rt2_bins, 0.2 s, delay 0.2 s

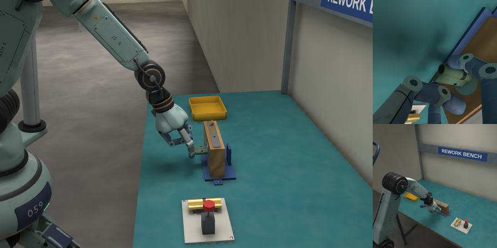R 440 195 56, 32 13 -94, 87 35 35, 43, tips 0 29 102, 26 14 147, -27 14 147. Base. Camera 747 -661 577, -30 85 -43, 95 32 -3

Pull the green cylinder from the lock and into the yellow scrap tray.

0 130 129 128 128 128 128 173 128 128 128 128 128 128 128 128 128 128 128 128
